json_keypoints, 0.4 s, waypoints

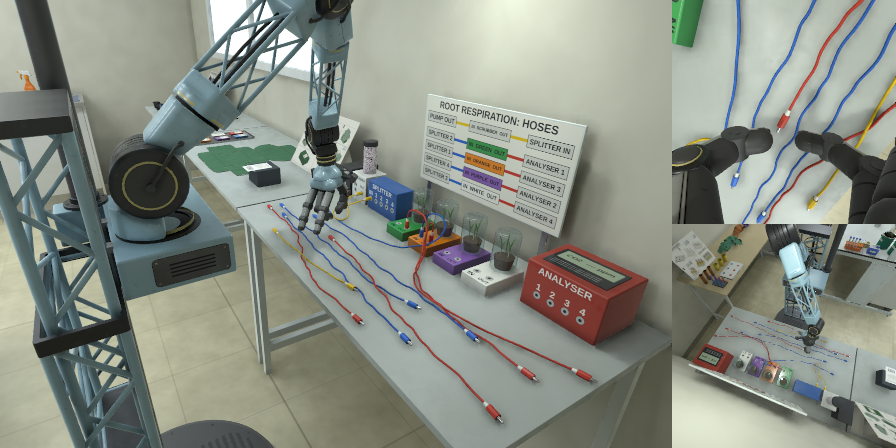R 600 229 99, 12 -4 -99, -92 -39 -10, 22, tips 0 -24 158, 30 124 157, 0 22 160, -30 124 157. Base. Camera -23 -839 659, 46 78 -43, 86 -51 0
{"arm": {"points": [585.6, 234.3, 218.1, 619.8, 237.4, 101.1, 581.0, 221.1, 97.0], "thumb": [0.0, -23.9, 157.7], "index": [30.3, 124.4, 157.2], "middle": [0.0, 21.7, 160.3], "ring": [-30.3, 124.5, 156.6]}, "base": [0.0, 0.0, 0.000]}

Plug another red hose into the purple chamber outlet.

{"arm": {"points": [600.1, 231.4, 172.8, 614.9, 241.4, 52.2, 572.6, 242.0, 54.5], "thumb": [0.0, -24.0, 157.5], "index": [30.3, 125.0, 157.3], "middle": [0.0, 21.8, 160.2], "ring": [-30.3, 124.2, 157.0]}}
